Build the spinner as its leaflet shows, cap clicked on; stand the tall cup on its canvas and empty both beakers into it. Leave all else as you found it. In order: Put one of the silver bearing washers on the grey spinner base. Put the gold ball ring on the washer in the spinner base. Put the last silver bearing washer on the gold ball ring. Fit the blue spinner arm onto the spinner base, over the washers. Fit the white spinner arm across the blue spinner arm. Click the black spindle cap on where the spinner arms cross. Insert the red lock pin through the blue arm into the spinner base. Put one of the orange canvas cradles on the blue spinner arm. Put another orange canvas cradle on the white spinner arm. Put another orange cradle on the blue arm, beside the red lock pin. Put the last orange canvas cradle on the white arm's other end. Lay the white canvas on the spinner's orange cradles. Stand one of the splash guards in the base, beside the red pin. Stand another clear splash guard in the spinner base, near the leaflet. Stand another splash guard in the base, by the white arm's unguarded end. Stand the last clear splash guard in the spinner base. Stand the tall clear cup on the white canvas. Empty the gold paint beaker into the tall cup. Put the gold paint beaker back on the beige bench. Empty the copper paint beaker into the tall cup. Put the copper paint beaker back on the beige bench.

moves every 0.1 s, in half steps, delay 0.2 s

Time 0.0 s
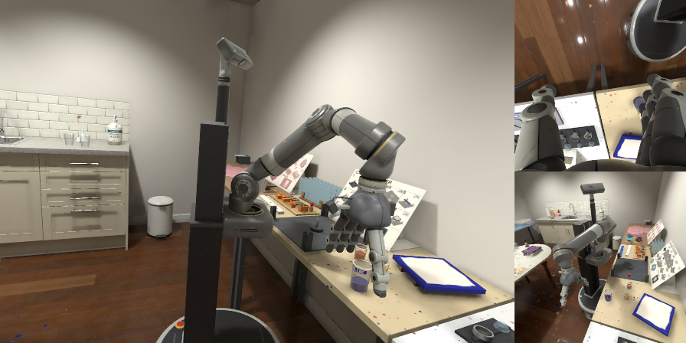C511 R569576406500600500482500598152t500408676i530590678m500590678r470590678e560499504

hold
Ri500503499r500503499
Ri500513494r500513494
Ri500520490r500520490
Ri500528482r500528482
Ri500522485r500522485
Ri500515489r500515489
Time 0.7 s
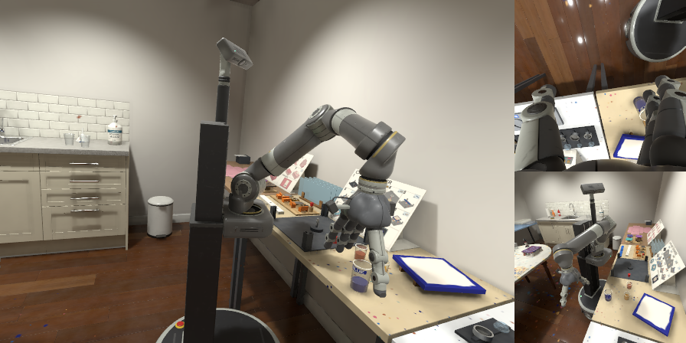C511 R569576406500600500482500598152t500408676i530609669m500590678r470609669e560499504

Ri500507494r500507494
hold
Ri500502498r500502498
R500496500
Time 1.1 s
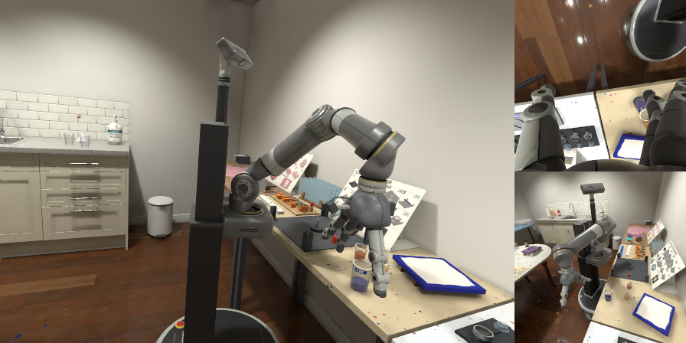C511 R569576406500600500482500598152t500407676i530621660m500590678r470621660e560499504

R500486500e500486500
R500474500e500472500
R500462500e500462500
R500454500e498458499
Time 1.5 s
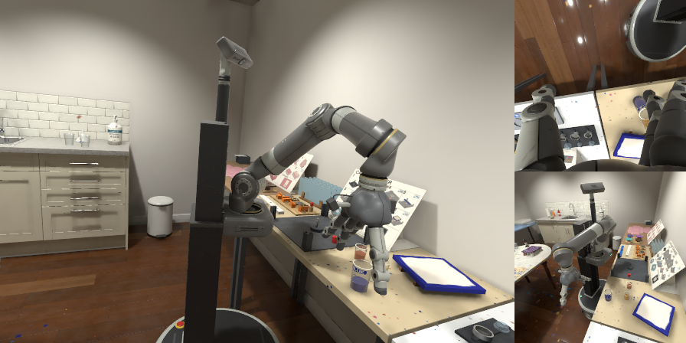C511 R569573405500600500482500598152t500407676i530623659m500590678r470623659e560496504

R500446500e497456501
R500452500e497458501
R500462500e500460500
R500464500e502460501
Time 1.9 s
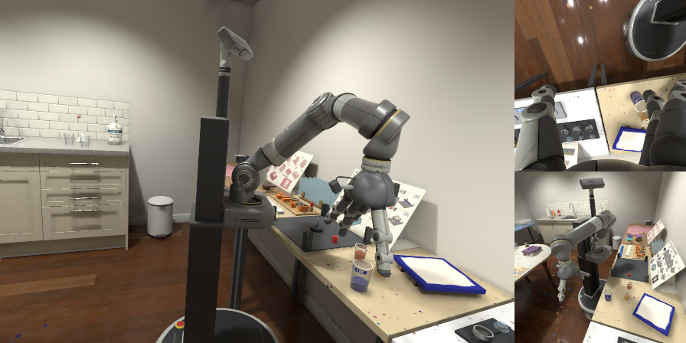C511 R569562406500600500482500598152t500407676i530623658m500590678r470623658e560487504

R500456500e500458500
R500456500e500458500
R500458500e500458500
R500458500e500458500
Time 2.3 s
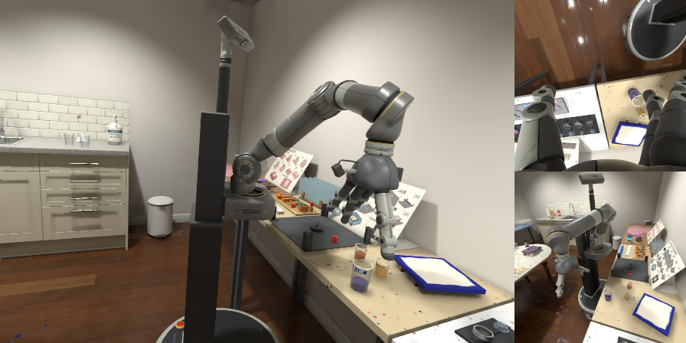C511 R569553405500600500482500598152t500407676i530623658m500590678r470623658e560478504

R500458500e500458500
R499460502e500458500
R499462502e500460500
R500462500e502462501
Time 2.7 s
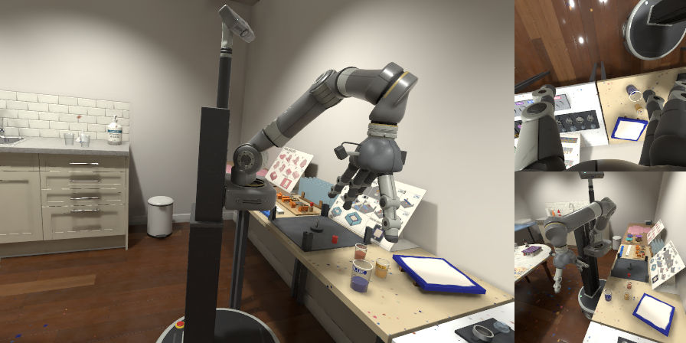C511 R569544406500600500482500598152t500407676i530623658m500590678r470623658e560468504

R500468500e503462499
R500482500e503472499
hold
hold
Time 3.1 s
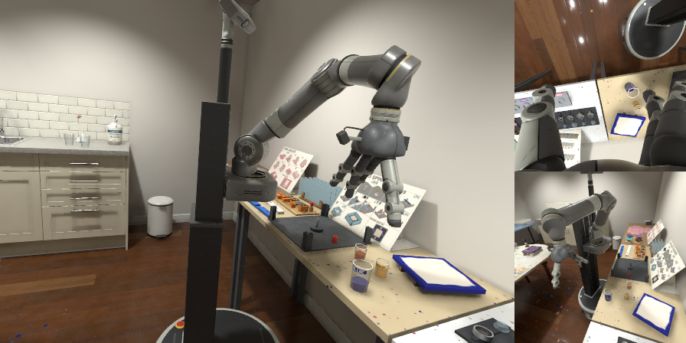C511 R569538405500600500482500598152t500407676i530623658m500590678r470623658e560461504

hold
hold
hold
B500500499
B500500494
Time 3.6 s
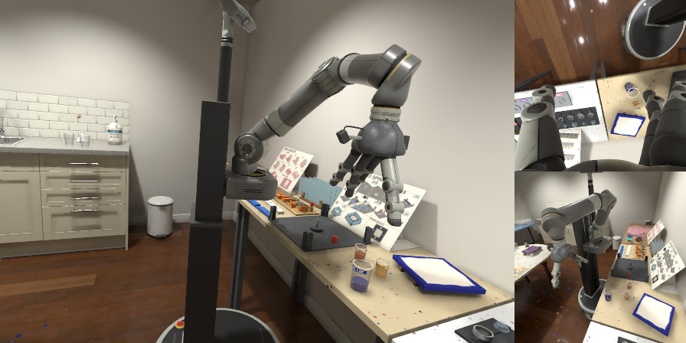C511 R569538406500600500482500598152t500407676i530623658m500590678r470623658e560461504

B500500487
B500500479
B500500471
R498498499 B500500463
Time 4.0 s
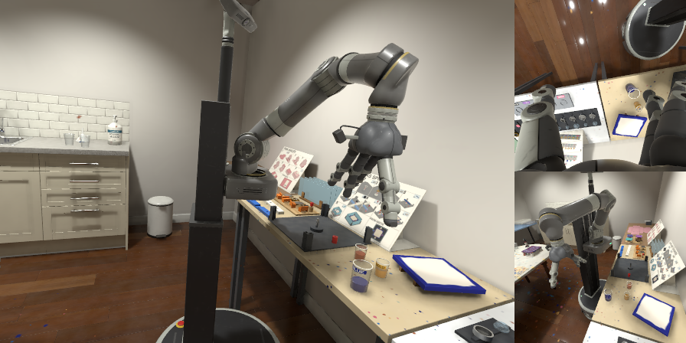C511 R564538403500600500486500599152t500407676i530623658m500590678r470623658e559461501

B500500457
R498500499 B500500451
R498500499 B500500444
B500500439
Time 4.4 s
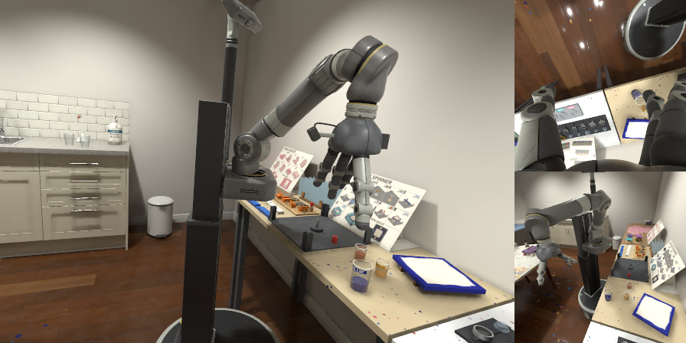C511 R544538392500600500500500600152t500407676i530623658m500590678r470623658e555461492

B500500434
B500500429
B500500425
R498500499 B500500423
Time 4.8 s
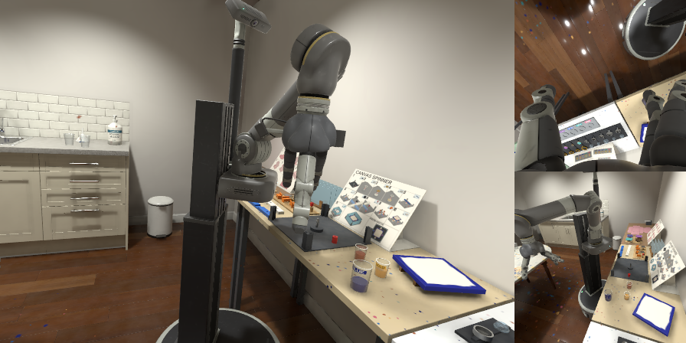C511 R518538384500600500518500598152t500407676i530623658m500590678r470623658e546461478

B500500420
B500500419
B500500418
B500500418
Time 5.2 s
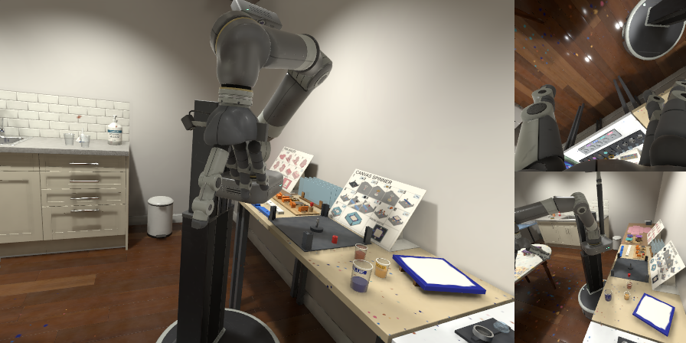C511 R482538380500600500542500591152t500407676i530623658m500590678r470623658e531461465

B500500418
B500500419
B500500421
B500500424
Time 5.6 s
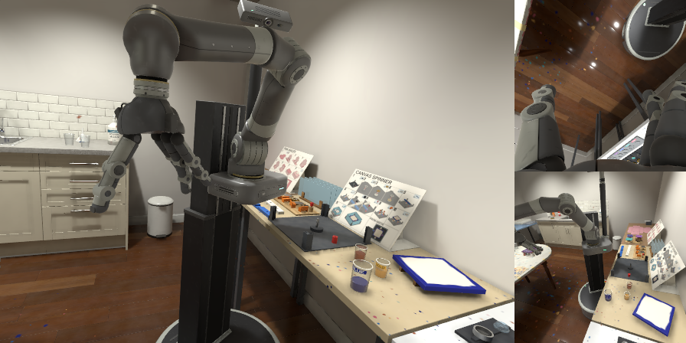C511 R440538386500600500565500576152t500407676i530623658m500590678r470623658e513461455

B500500428
B500500432
B500500437
B500500442
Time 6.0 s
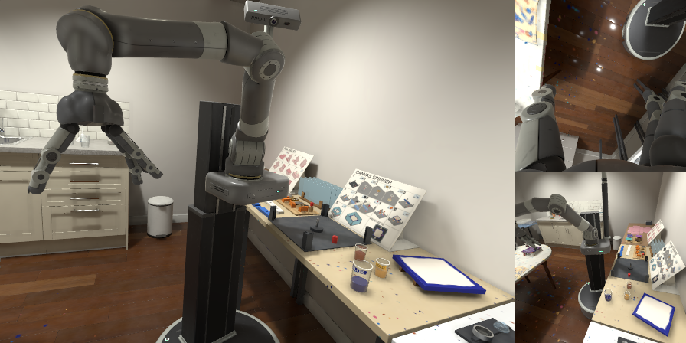C511 R413538397500600500579500562152t500407676i530623658m500590678r470623658e496461451

B500500449
B500500455
R503500499 B500500461
B500500468
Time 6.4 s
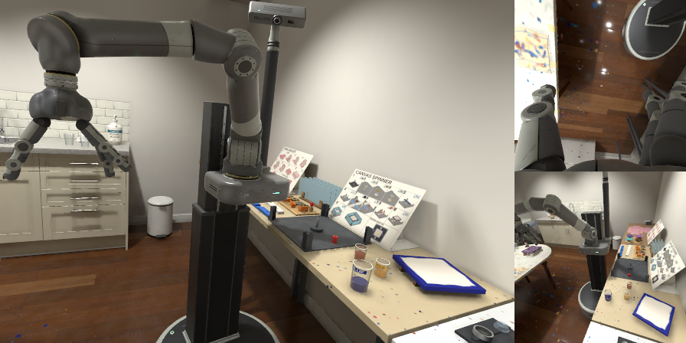C511 R393538410500600500587500549152t500407676i530623658m500590678r470623658e483461450

B500500476
B500500484
R503498499 B500500492
B498500499
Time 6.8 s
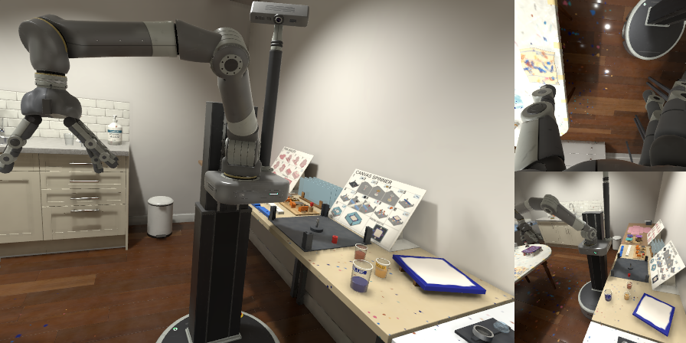C511 R384538418500600500591500541152t500407676i530623658m500590678r470623658e477461450

B491500507
B482500515
B473499523
R501500503 B464499529
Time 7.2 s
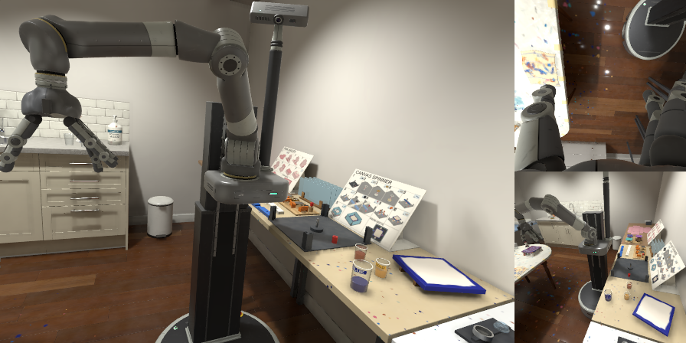C511 R385538419500600500590500543152t500407676i530623658m500590678r470623658e477461453

R503500499 B455499534
B449498540
B443497546
B438497548
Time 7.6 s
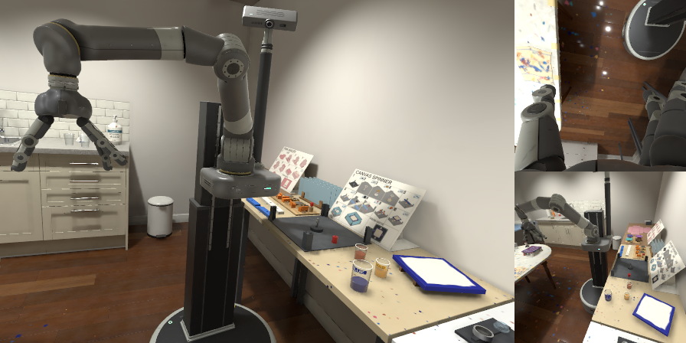C511 R388538426500600500585500552152t500407676i530623658m500590678r470623658e477461470

R500500500 B434497550
B433497553
B432496554
R503500499 B432496553
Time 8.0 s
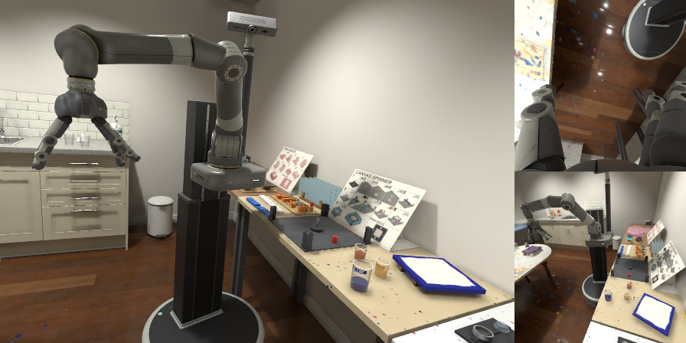C511 R392538438500600500576500565152t500407676i530623658m500590678r470623658e473461494

B434497550
R497500501 B438497547
B443497545
B449498540
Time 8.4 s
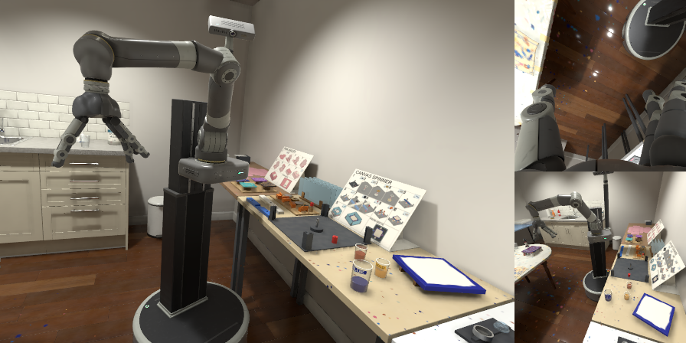C511 R394538450500600500565500576152t500407676i530623658m500590678r470623658e465461518

B455498533
B463499529
B472499522
R501500498 B481499515
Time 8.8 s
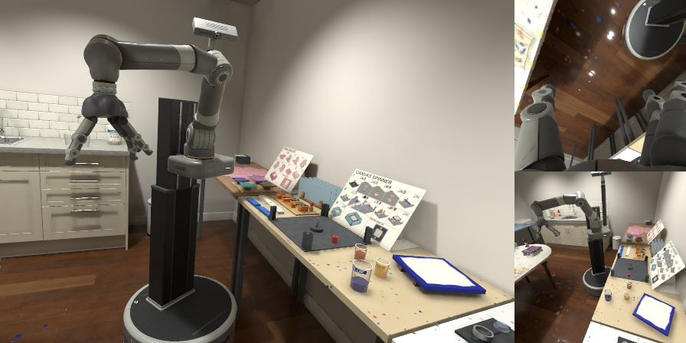C511 R394538458500600500556500583152t500407676i530623658m500590678r470623658e457461534

B490499507
R498500499
hold
hold
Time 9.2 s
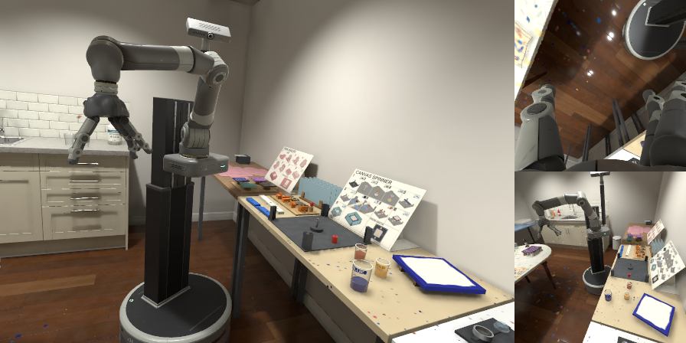C511 R393538460500600500554500584152t500407676i530623658m500590678r470623658e454461538

hold
hold
hold
R522504515500490500500t500505500i500502498m500495500r500502498 B500500500
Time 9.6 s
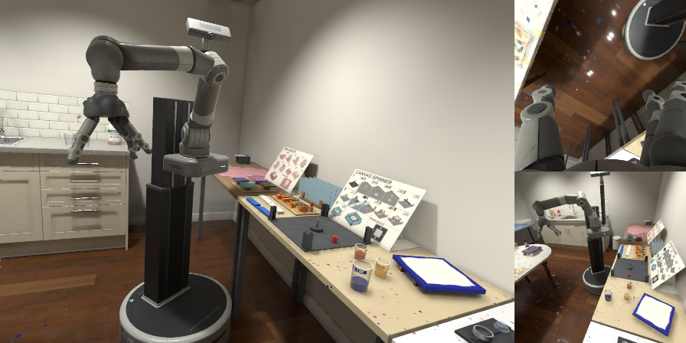C511 R393538460500600500554500584152t500407676i530623658m500590678r470623658e454461538

R547508534500478500500t500512500m500488500
R572512550500468500500
R590516560500460500500t500510499i500502498m500490499r500502498
R597518565500456500500t500508499m500490499
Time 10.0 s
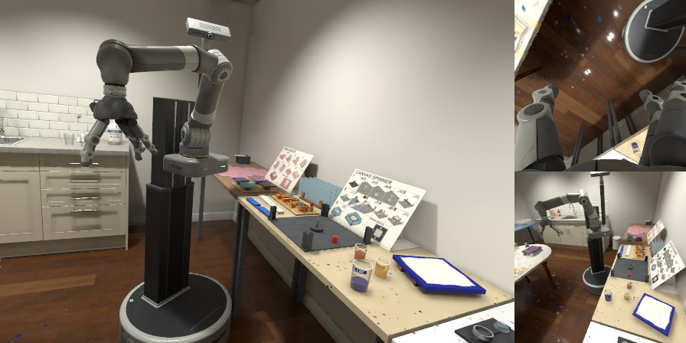C511 R405540468500600500537500593137t500418676i530622659m500578679r470622659e459456546

R600518568502454501500t500507500m500489500
R598518567502454501500t500507500m500488500
R597518565502456501500t500507500m500487500e490462589
R592520565503454499500t500507500m500488500
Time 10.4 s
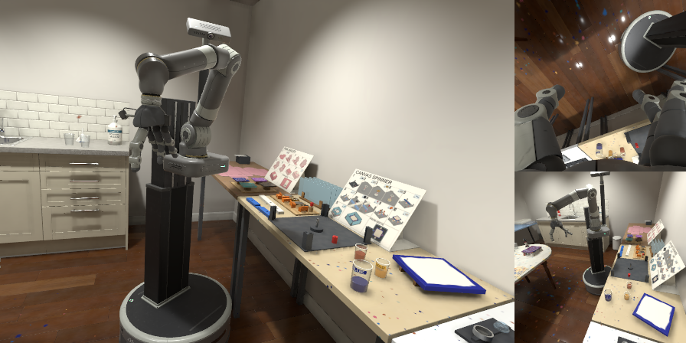C511 R424544481500600499507501600118t500426676i530622660m500567678r470622660e464446568

R591520564503452499500t500508500m500488500
R591520562503448499500t500508499m500488500
R592522565502444501500t500509500m500488500
R594526568502440501500t500509500m500488500
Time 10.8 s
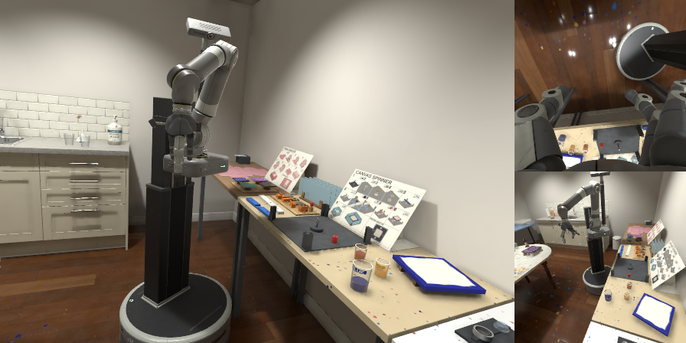C511 R444548495500600499470501595095t500434676i530622660m500552678r470622660e457439585

R595528570503436499500t500510500m500488500e437482533
R595528568503432499500t500510500m500488500
R595528568501430498500t500510500m500488500
R597530571500428500500t500510500m500490500
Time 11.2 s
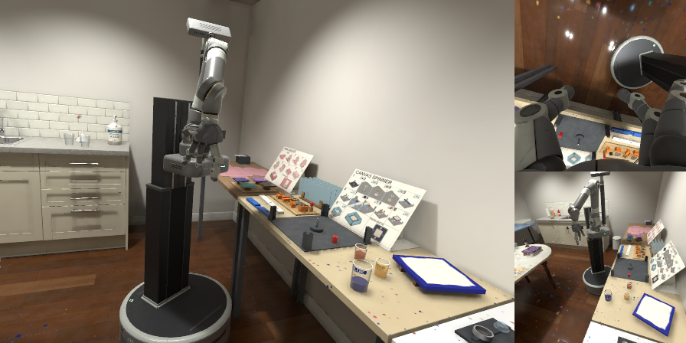C511 R468555512500600500424500565068t500445676i530622660m500537678r470622660e445435593

R596530573500428500500t500512500m500495500
R596530573501426498500t500512500m500496500
R591530575501424498500t500512500m500498500
R587532580503424499500t500512500
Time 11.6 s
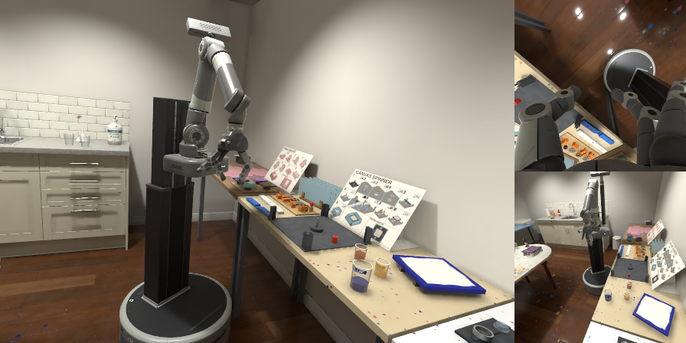C511 R486561526499600499402499520050t500456676i530622660m500529678r470622660e444435595

R582532585503424499500t500502499m500496499
R577532589501424498500t500508498i500500499m500486496r500500499
R570532595501424498500t500502500i500503497m500499500r500503497
R567530596501426496500t500509499i500502499m500492498r500502499
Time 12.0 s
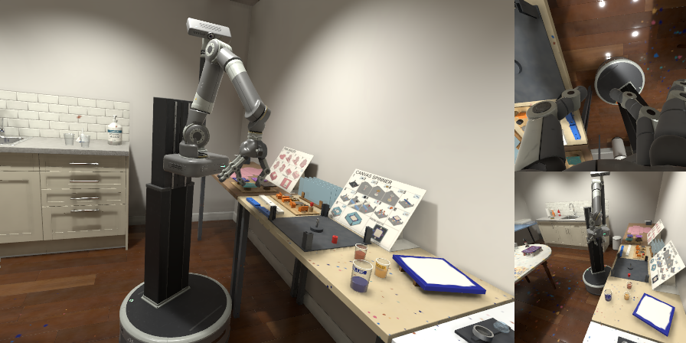C511 R504568545499600499407499462037t500464676i530621660m500524677r470621660e451436599

R569530597503428499500t500502501i500505495m500508502r500505495
R572528595503430499500t500502500i500505496r500505496
R575528592501434498500
R578526591501438498500
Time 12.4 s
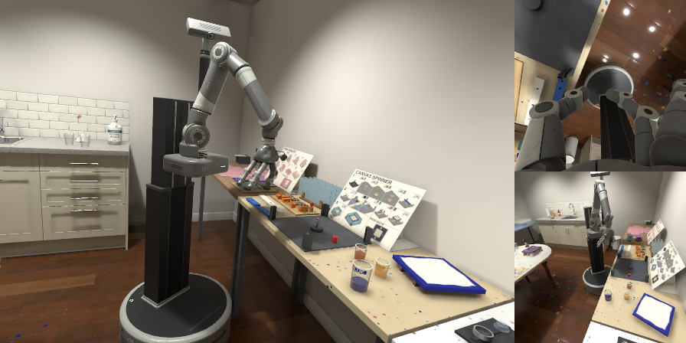C511 R519575566499600499442499419032t500469676i530623658m500525677r470623658e459438604

R580524590503440499500e553524534
R581524588503442499500
R580524590503444499500
R577522593503446499500
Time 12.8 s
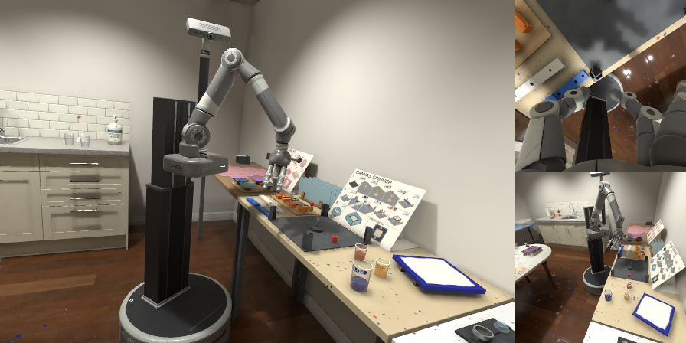C511 R536581587499600499485499401035t500469675i530625657m500528678r470625657e470443612

R574522594501448498500
R570520599501450496500
R564518603503454497500
R560518604503456499500
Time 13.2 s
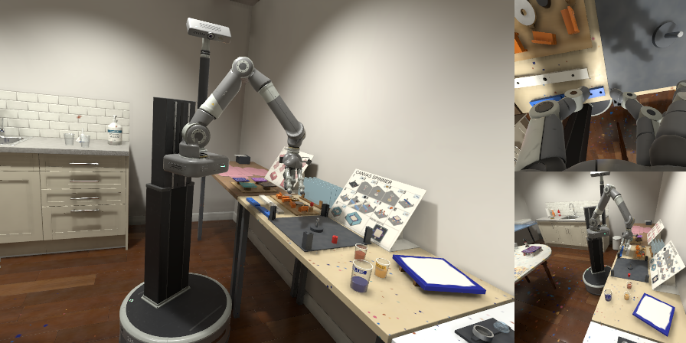C511 R552586608499600499526499403035t500470675i530625657m500528678r470625657e480450619

R560518604501458498500
R559518605501458498500
R556518607501458498500
R555518604503460499500
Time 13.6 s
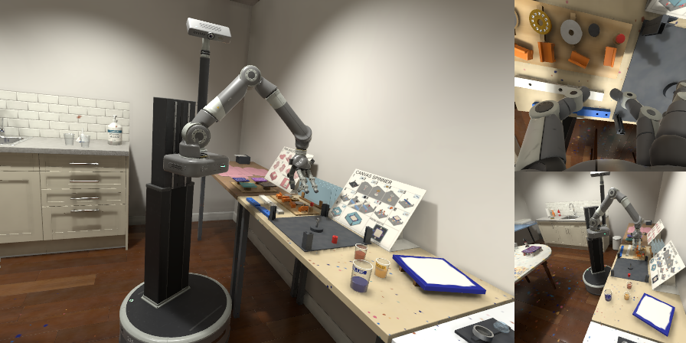C511 R565590631499600499557500418035t500470675i530625657m500528678r470625657e489458626

R551516598503462499500
R539518574501470498500
R525522545501482498500
R512518520501492498500
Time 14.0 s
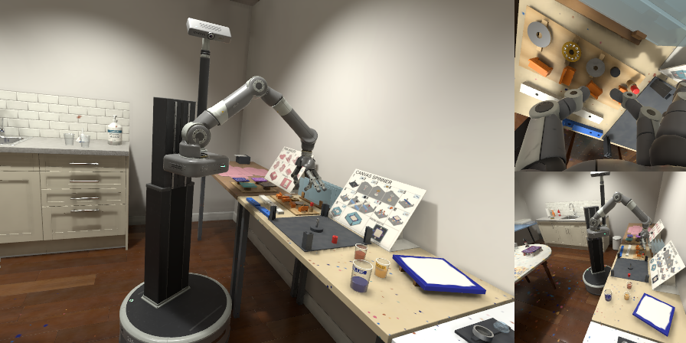C511 R576594652499600499578500437035t500470675i530625657m500528678r470625657e496469634

R505508504
hold
hold
hold
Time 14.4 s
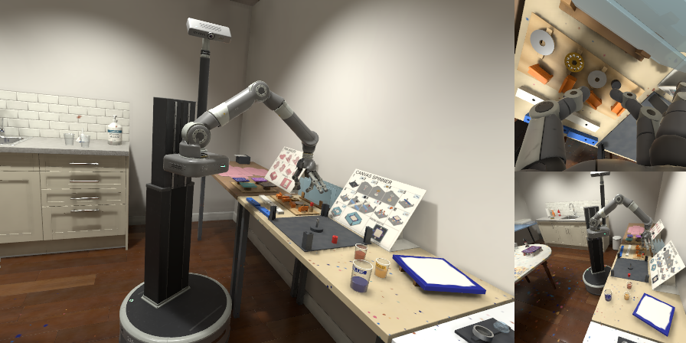C511 R577596655500600499580500440035t500470675i530625657m500528678r470625657e498471635

hold
R499504497
R497522497
R494544498e512520509
R493558497e515526510
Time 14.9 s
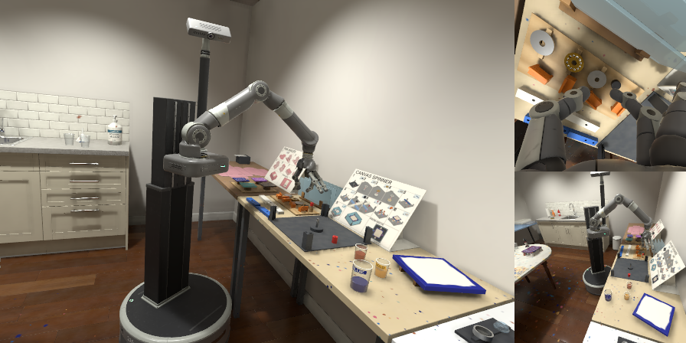C511 R577598655500600500580500440035t500470675i530625657m500528678r470625657e499472635

R493560495e519526507
R495548496502500501500e516522504
R495534496
R498524499
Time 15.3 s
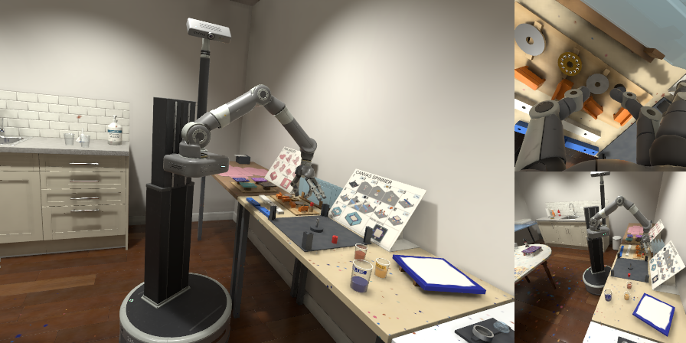C511 R576609654500600500580500440035t500470675i530625657m500528678r470625657e502478637

R498518499
hold
R500502500
hold
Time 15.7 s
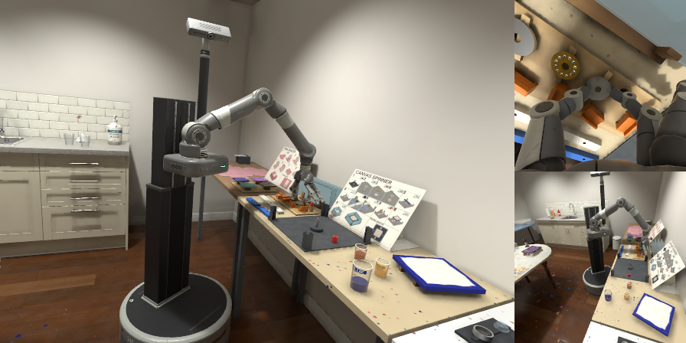C511 R575614654499600500580501440035t500470675i530625657m500528678r470625657e504480637

Rt500504500m500496500
hold
Rm500496500
Rt500504500m500496500
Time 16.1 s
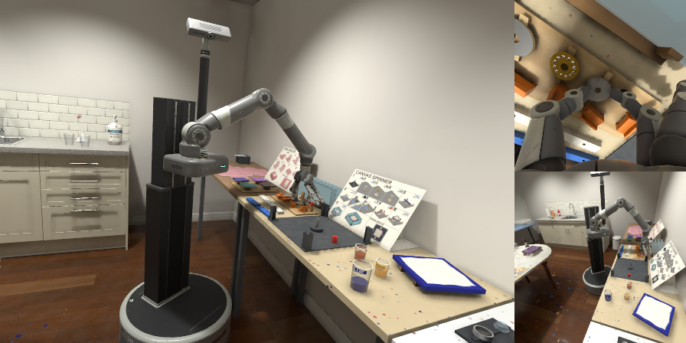C511 R575614654499600500580501440030t500472675i530625657m500525678r470625657e504480637

Rt500504500m500496500
Rt500501500m500501500
Rt500502499i500498502m500496498r500498502
Rt500505498i500494505m500491497r500494505
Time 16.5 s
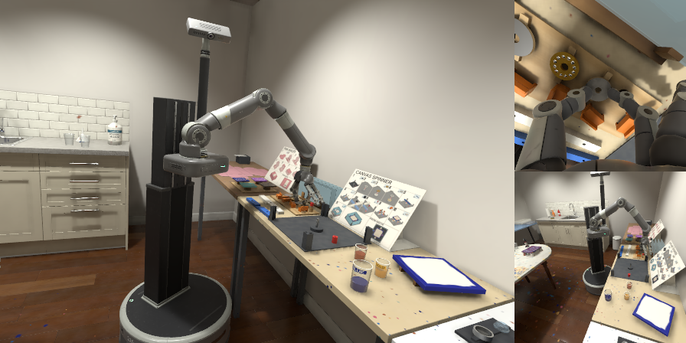C511 R575614654499600500580501440026t500474676i530625657m500523678r470625657e503480637

Rt500507498i500493506m500488496r500493506
Ri500493506r500493506
Ri500492506r500492506
Ri500492506r500492506
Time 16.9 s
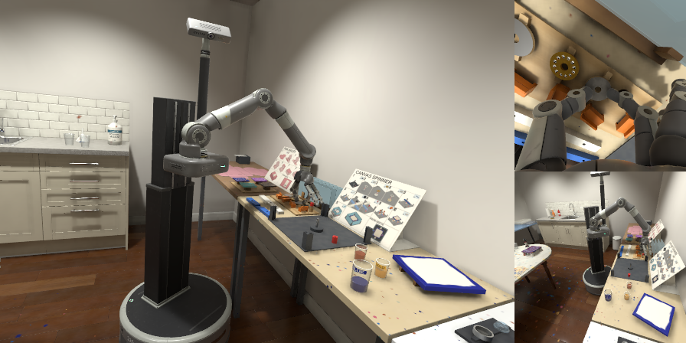C511 R575614654499600500580501440024t500474675i530619662m500522677r470619662e504480637

Ri500492506r500492506
Ri500492505r500492505
Ri500493505r500493505
R498492499i500496502r500496502
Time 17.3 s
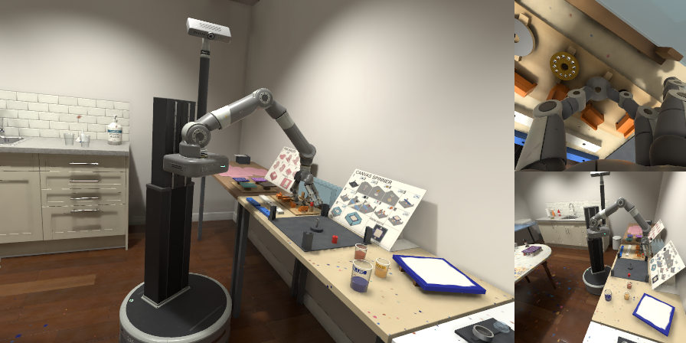C511 R575614654499600500580501440024t500474676i530610669m500522677r470610669e504480637

R498478499i500496502r500496502
R501454498i500501499r500501499
R501432496
R501426475
